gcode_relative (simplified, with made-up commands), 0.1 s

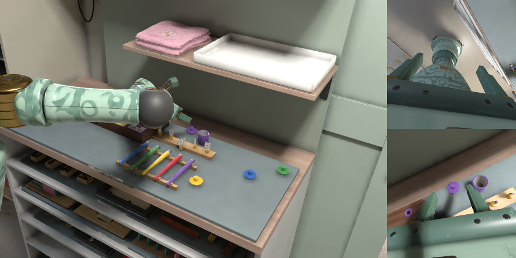R 404 -656 964, 46 -62 -63, -80 -60 1, 60. L 349 -2 1213, 0 0 -100, 0 -100 0, 110. Base. Camera -735 -529 1609, 84 -13 -52, -12 -99 5

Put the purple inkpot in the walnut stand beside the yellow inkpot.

T1 G91 G1 X-7.5 Y-17.7 Z-1.3 A0.7 B0.0 C0.2 S60.1
